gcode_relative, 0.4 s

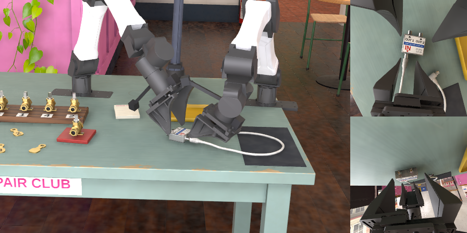R 388 32 830, 26 62 -74, -92 40 2, 75. L 427 91 833, -21 -41 -89, -91 43 1, 36. Camera 1857 145 1390, -94 -7 -34, -9 100 3

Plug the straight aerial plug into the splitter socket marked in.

T1 G91 G1 X-4.2 Y-17.0 Z65.9 A2.4 B-2.8 C0.0 S75.0
T2 G91 G1 X12.1 Y12.0 Z46.5 A-0.6 B-1.8 C0.1 S36.4
